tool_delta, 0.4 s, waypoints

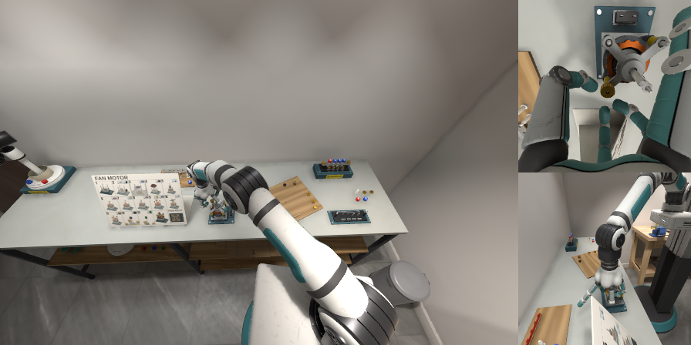R -268 853 526, 0 100 0, -78 0 -63, 31, tips 0 -30 137, 113 -36 129, 12 17 133, -12 17 132, -113 -36 129. Base. Camera 1808, 0 76 65, 100 0 0

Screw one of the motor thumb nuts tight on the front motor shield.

R510491503500501530495t500508496i500500500m500499499r500500500l500500500
